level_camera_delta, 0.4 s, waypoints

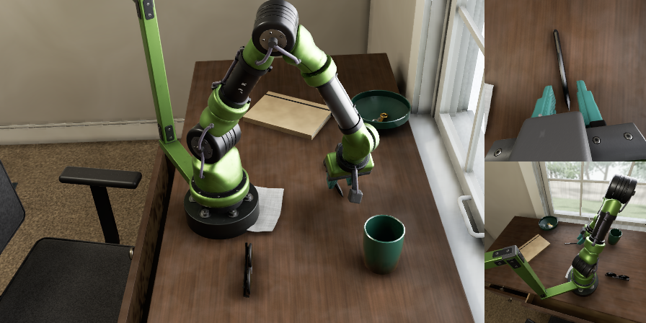R 166 916 1095, -10 87 49, 98 0 19, 35. Camera 950, -4 61 79, 100 7 0

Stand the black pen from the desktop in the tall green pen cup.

R500516500500500500500
